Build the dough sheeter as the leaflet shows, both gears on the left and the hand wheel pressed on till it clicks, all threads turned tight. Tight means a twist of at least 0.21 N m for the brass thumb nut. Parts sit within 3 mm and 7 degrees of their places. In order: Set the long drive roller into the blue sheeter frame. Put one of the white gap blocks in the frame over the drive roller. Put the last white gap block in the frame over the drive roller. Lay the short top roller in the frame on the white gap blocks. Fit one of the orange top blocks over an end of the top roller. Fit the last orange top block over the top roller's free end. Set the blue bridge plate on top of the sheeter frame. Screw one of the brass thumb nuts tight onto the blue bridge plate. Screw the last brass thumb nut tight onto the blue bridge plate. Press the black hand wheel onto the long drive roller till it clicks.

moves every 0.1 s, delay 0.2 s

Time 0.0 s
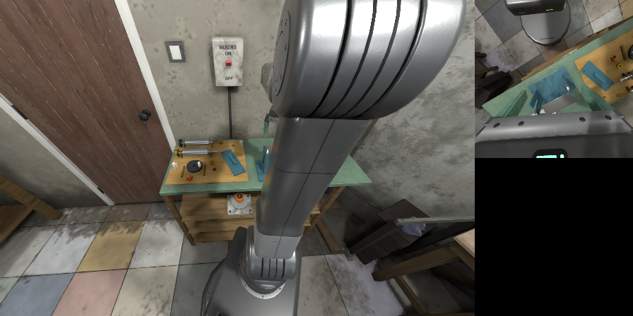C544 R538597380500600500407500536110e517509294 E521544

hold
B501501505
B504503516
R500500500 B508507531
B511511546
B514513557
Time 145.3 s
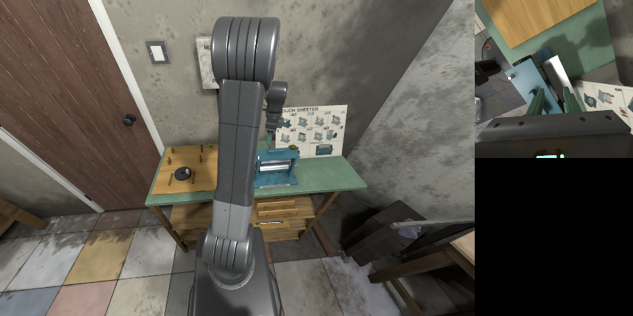C544 R530621406501600500520500598037e498517331 E495544

R472507506500482501500
R472507507500483500507
R471509508500483500500
R469511509500483500500
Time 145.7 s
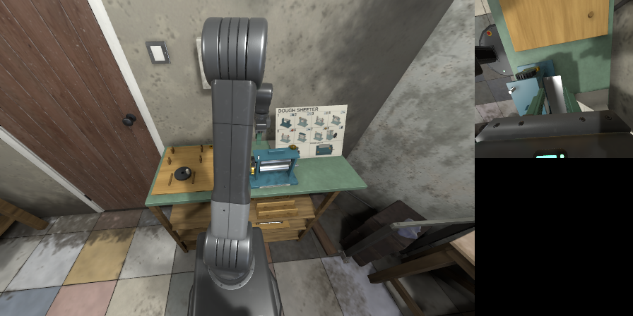C544 R518624409500600500493500600037e494518333 E495544

R471511509500483500500
R474510509500482501500
R474511510500482501500
R472512511500482500500
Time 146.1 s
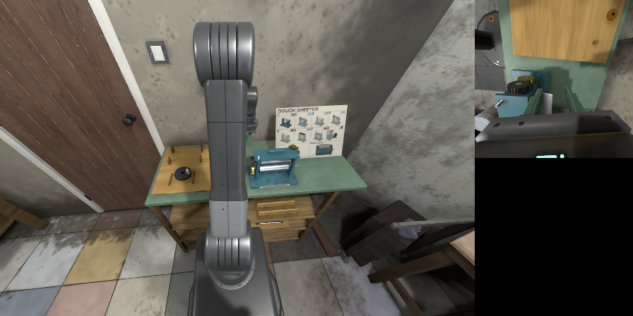C544 R505629413501600500467501594044e489520338 E495544

R474511511500482500500
R476510510501482501500
R477511511501481501500
R477511511500481500500
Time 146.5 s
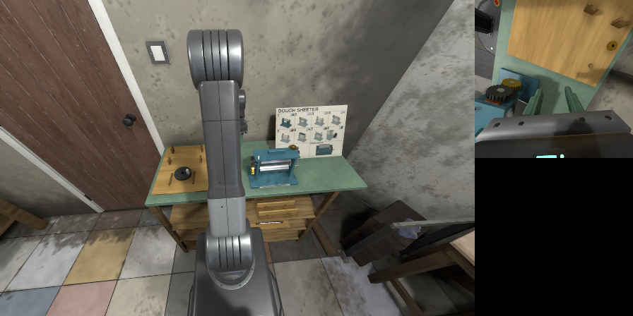C544 R494634418501600500442501582044e485523343 E495544

R477511512500482500500
R478510513500482500500
R479511513500482500500
R479511513500482500500
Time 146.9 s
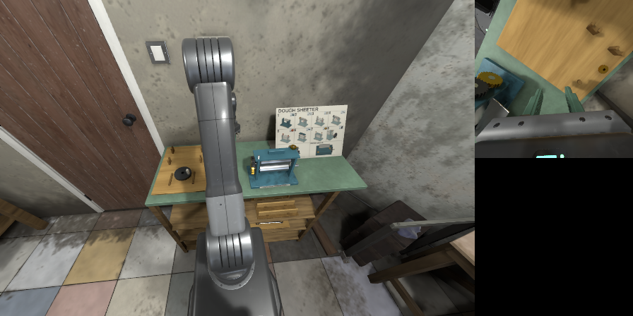C544 R482640425501600499419501559044e480527350 E495544

R480511513500482501500
R480511514501482501500
R481511516501482500500
R481511516500482500500
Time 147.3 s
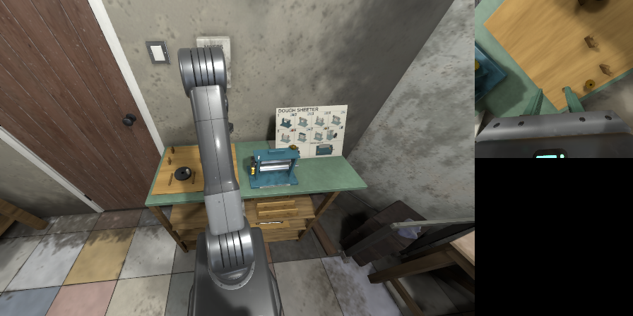C544 R474644430500600499407500538044e475532356 E495544

R482511516500482500500
R484510516500482500500
R485510516500481500500
R485510516500481501500
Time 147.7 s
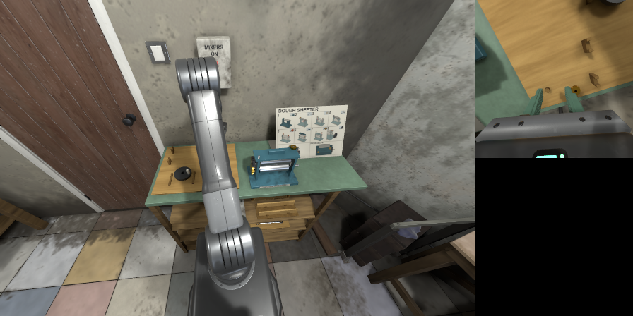C545 R466650438501600500401501511044e470539362 E495544

R485509517501482501500
R487508516501484500500
R489507514500486500500
R491506511500488500500
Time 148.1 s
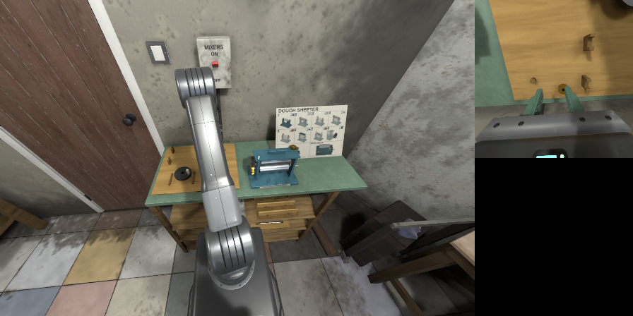C545 R459654445500600500402500482044e466546368 E495544

R493504508501491500500
R496502504500495500500
R499500501500498500500
hold
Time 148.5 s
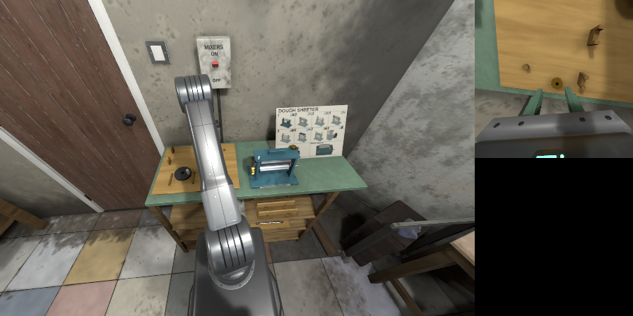C545 R455657450501600500406501467044e464550371 E495544

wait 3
R501499500
R502499500
hold
hold
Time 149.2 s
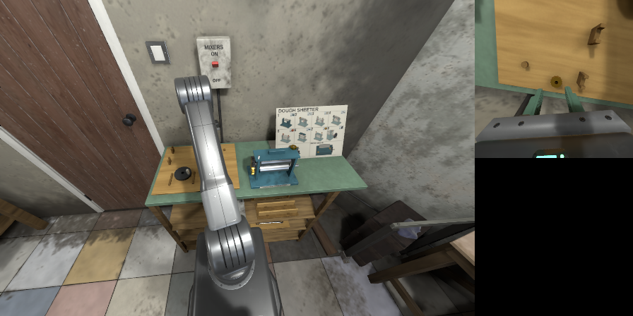C545 R455657451501600500406501466044e464550371 E495544

hold
R499507496500499501500
R498515494
R498520494500499500500
R498522495501498500500
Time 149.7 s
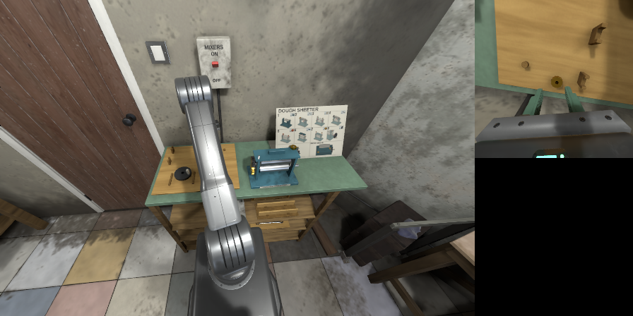C545 R455659450500600500406500465044e464551372 E495544

R499518497
R500513498
R501506499
hold
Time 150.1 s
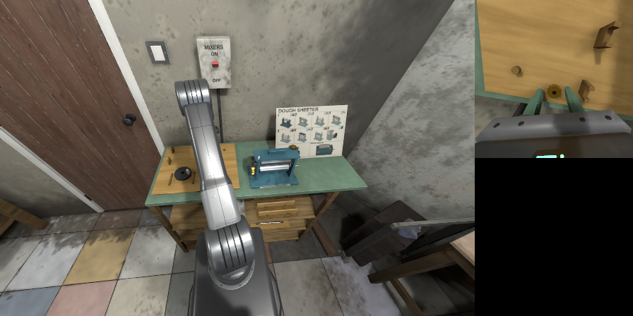C545 R455668448500600500407500463044e463554374 E495544

hold
hold
R500500500500500500460
R500500500500500500460
R500499499500500500460
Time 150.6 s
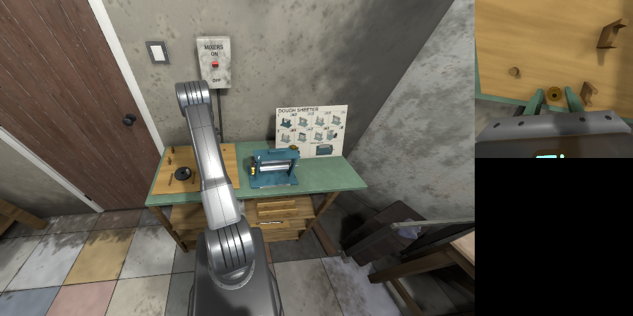C545 R455669448500600500407500463044e463555374 E495544

hold
R501499499500500500469
hold
R501498499
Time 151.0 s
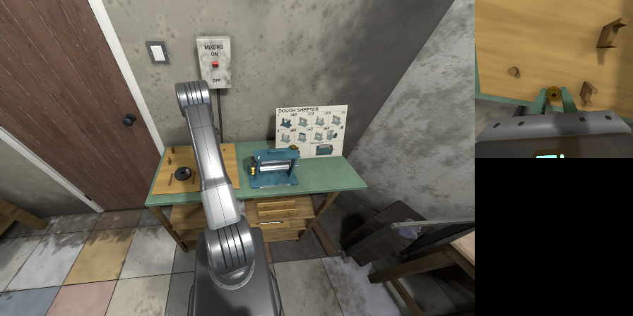C545 R455669448500600500407500463028e462555374 E495544

R500491499
R501483497
R505476488500496500500
R510474477500492500500
R515474467500488501500
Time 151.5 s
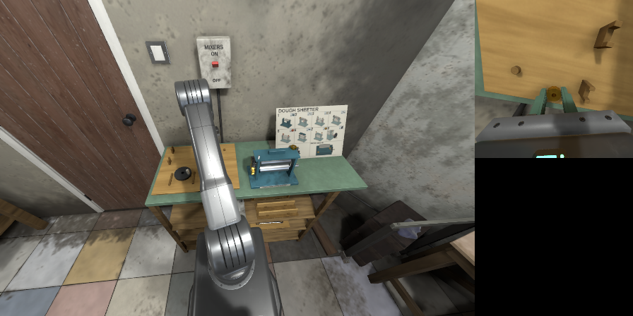C545 R455664447500600500407500462028e464550371 E495544

R519477459500485500500
R521478457500483500500
R523477458499483500500
R525477459499483500500
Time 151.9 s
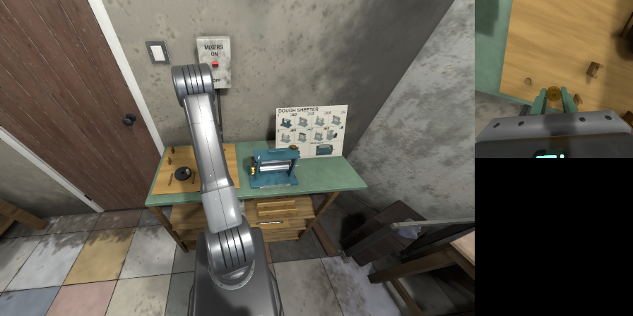C545 R462654432500600501417500445028e469535358 E495544

R527477460500482499500
R529477463500482499500
R530477465499482500500
R532477467499482500500
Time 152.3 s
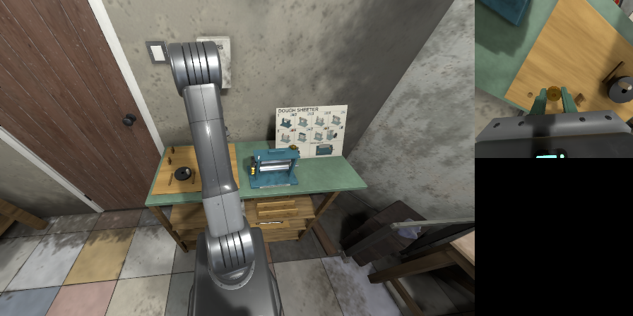C544 R474643413500600501437500422028e477523343 E495544

R534476468500482500500
R536476471500482499500
R538477473500482499500
R539477476500482500500
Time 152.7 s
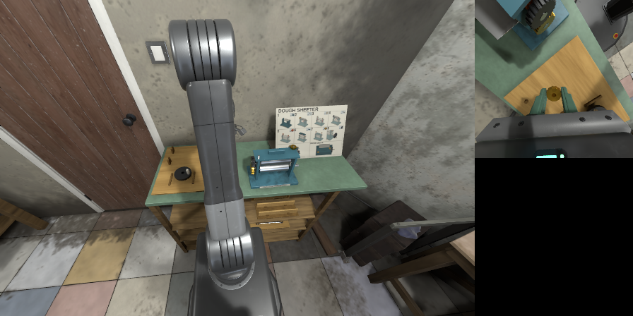C544 R487634401499600501458500409028e485516327 E495544

R540477477500483500500
R541478480499483499500
R540479483499484499500
R535481487500486499500
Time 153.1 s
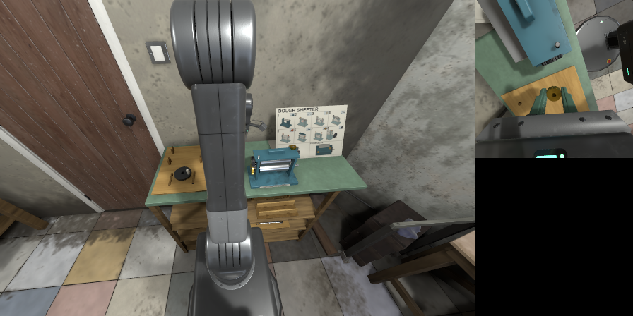C544 R504624391499600501484500401028e491512315 E495544

R529485490500489499500
R521490494500492499500
R513493496500495500500
R506496498
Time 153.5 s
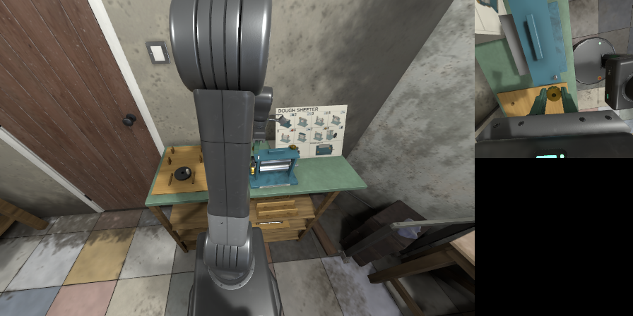C544 R518617385499600500503500400028e493511310 E495544

hold
hold
hold
hold
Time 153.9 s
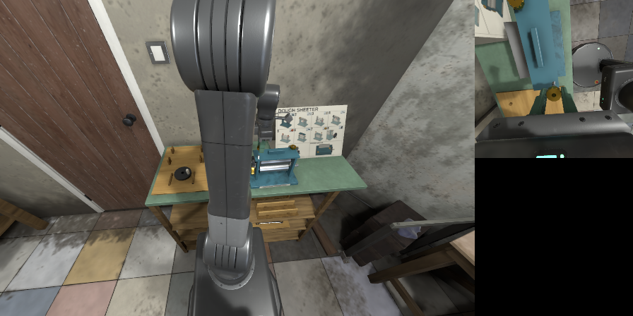C544 R521616385499600500506500400028e493511309 E495544

hold
R499500500
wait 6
R499501500
R499503499
R500504499
R500505499500499500500
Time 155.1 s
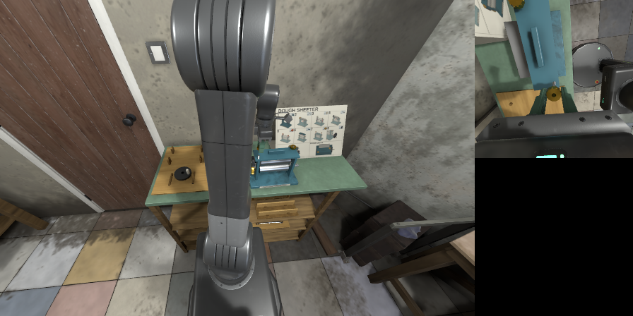C544 R521616385499600500506500400028e493511310 E495544

R500505500
R499505500500500499500
R499505499
R499505499
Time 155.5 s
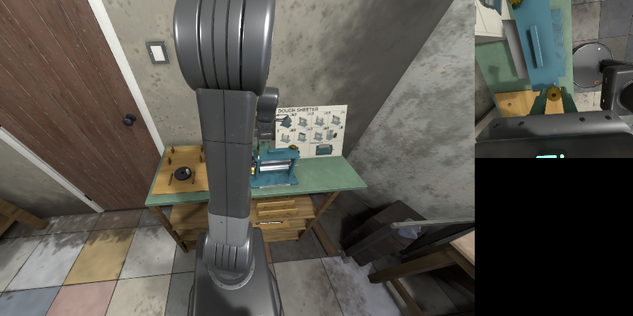C544 R521619385499600500507500400028e493511311 E495544

R500505499
R500505499
R500505500
R499505500
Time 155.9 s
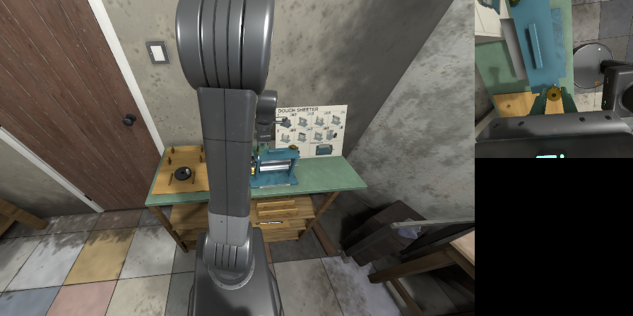C544 R521621385500600500507500400028e494511313 E495544

R499505499
R500505499
R500505499
R500505499
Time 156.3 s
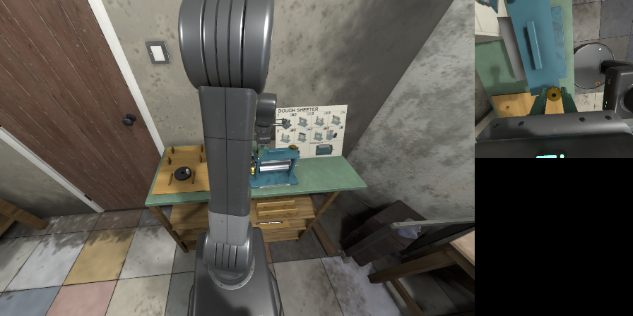C544 R521624385500600500507500400028e494512314 E495544

R500505499
R500505500
R500505500
R500505499
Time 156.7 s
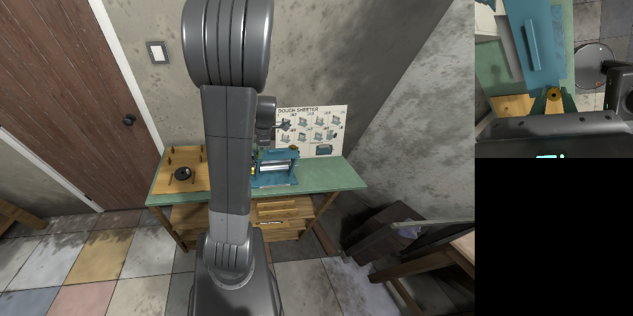C544 R521626385500600500507500400028e494512316 E495544

hold
hold
R500502500500511500500
R500502500500525500500
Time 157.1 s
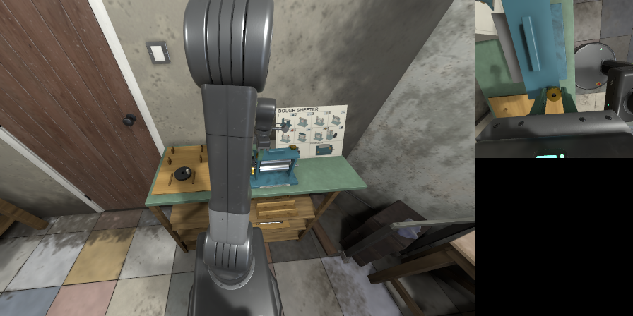C544 R521627385500600500507500400028e494512316 E495544

R500502500500537500500
R500502500500546500500
R500502500500550500500
R500502500500551500500
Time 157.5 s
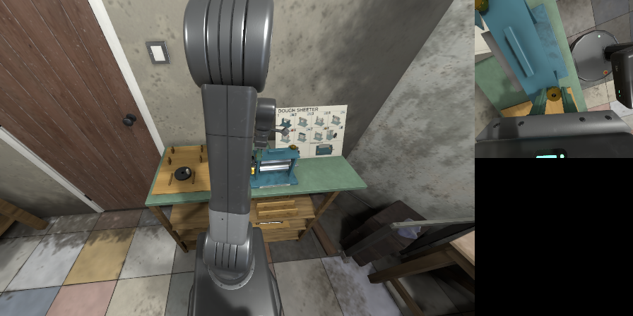C544 R521627385500600500465500406028e494512317 E495544

R500502500500551500500
R500502500500551500500
R501502500500551500500
R501502500500551500500
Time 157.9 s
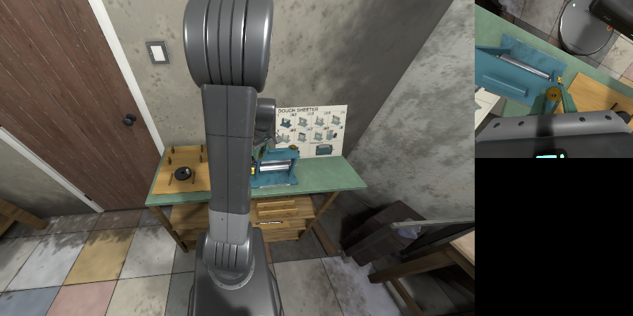C544 R520627385500600500410500457028e494512317 E495544

R501502500500551500500
R501502500500550500500
R501502500500550500500
R501501500500551500500
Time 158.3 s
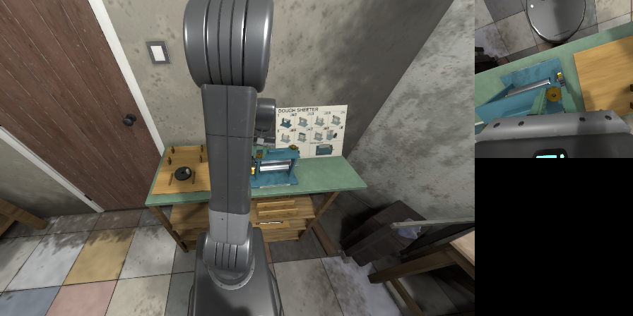C544 R521627385500600500405500531028e494512317 E495544

R501501500500551500500
R501501500500551500500
R501501500500551500500
R501501500500551500500
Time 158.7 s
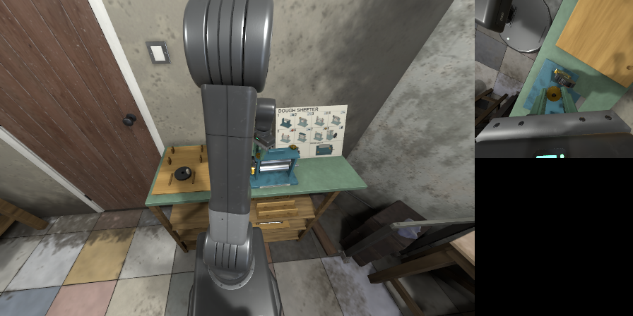C544 R520627385500600500453500588028e494512316 E495544

R501501500500551500500
R501501500500551500500
R501501500500551500500
R501501500500551500500
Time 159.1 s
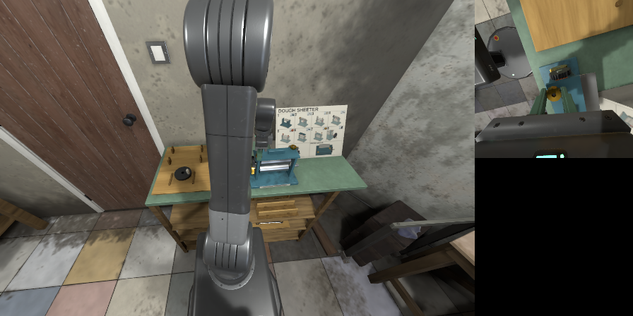C544 R520627385500600500527500596028e494512317 E495544

R501501499500551500500
R501501499500549500500
R501501499500541500500
R501501499500531500510
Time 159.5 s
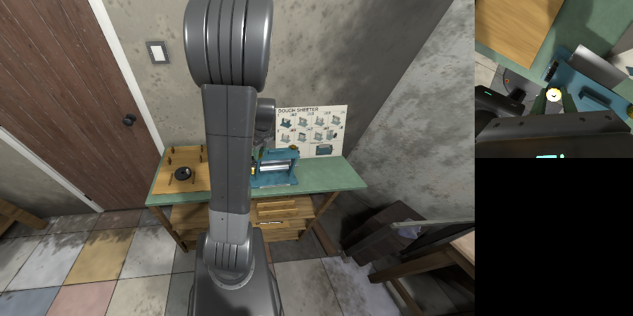C544 R520628385500600500586500551028e494512317 E495544

R501501499500517500508
R501501499500506500500
hold
hold
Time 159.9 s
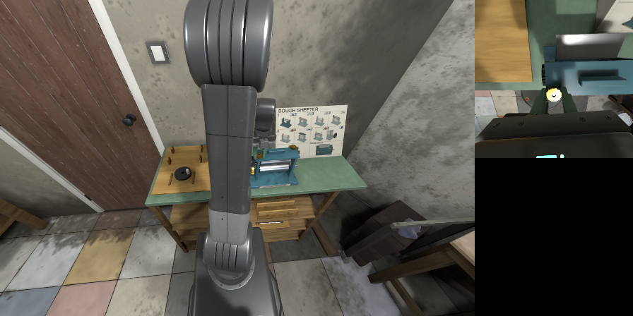C544 R520628385500600500599500516029e494512317 E495544

hold
hold
hold
R500500500500488500500
R500500500500475500500
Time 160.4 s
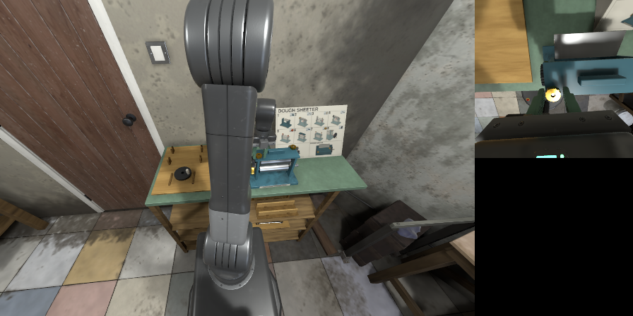C544 R521628385500600500599500515036e494512317 E495544

R499499499500462500500
R499499499500453500500
R500500499500449500500
R500500500500448500500
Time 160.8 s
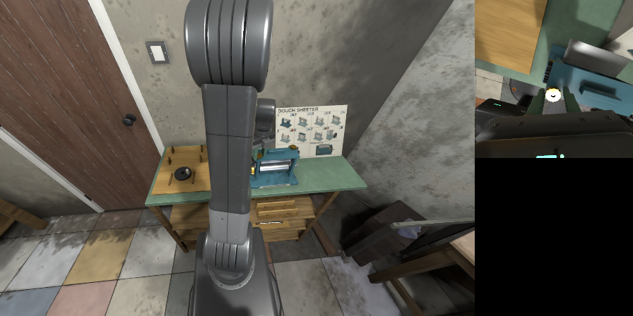C544 R521628385500600500577500564036e494512317 E495544

R500500499500449500500
R500500499500449500500
R500499499500448500500
R499499500500448500500
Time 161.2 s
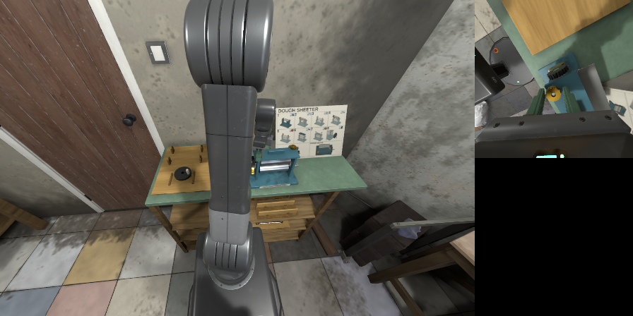C544 R521628385500600500509500600036e494512317 E495544

R499500500500448500500
R500500499500448500500
R500500499500449500500
R500499499500449500500
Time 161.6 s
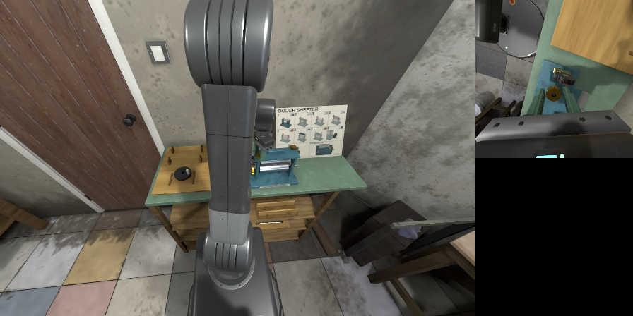C544 R521628385500600500428500570036e494512317 E495544

R500499500500448500500
R500500500500448500500
R499500499500449500500
R499499499500449500500
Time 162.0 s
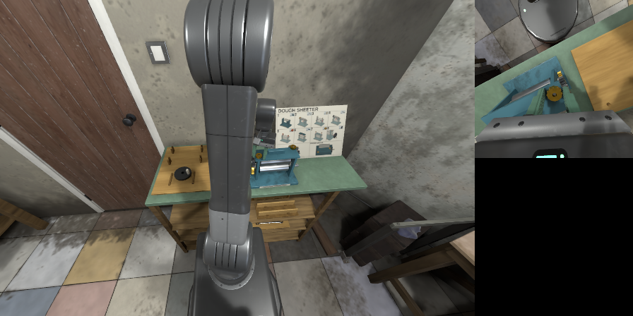C544 R521628385500600500400500498036e494512317 E495544

R500499499500448499500
R500500499500448499500
R499500499500448500500
R500500500500449500500
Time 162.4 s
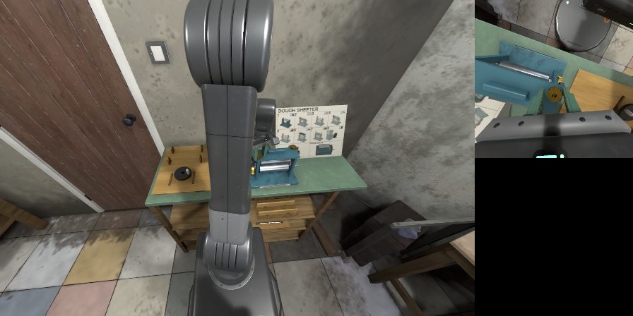C544 R521628385500600500424500435036e494512317 E495544

R500500500500449500500
R500499499500448500500
R500499499500448500500
R500500499500449500500
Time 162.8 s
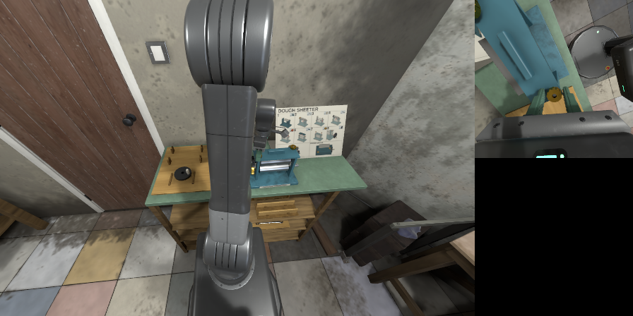C544 R521628385500600500493500400036e494512317 E495544

R499500500500449500500
R499499500500450500500
R500499499500458500500
R500500499500468500500
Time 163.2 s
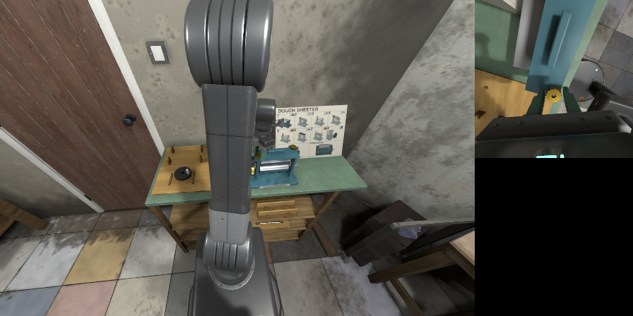C544 R520628385500600500565500424036e494512317 E495544

R499499499500476500500
R498499500500482500500
R499499500501490500500
hold
